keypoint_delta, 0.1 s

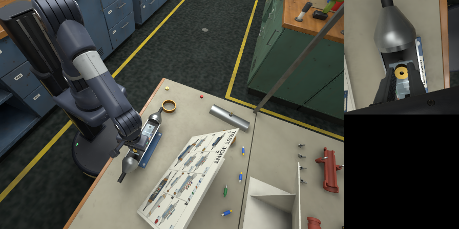R -100 678 271, 0 100 0, -95 0 31, 21. Base. Camera 785, 7 83 56, 100 -8 0

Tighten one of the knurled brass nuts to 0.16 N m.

R501500500482501490516501510 B500500500
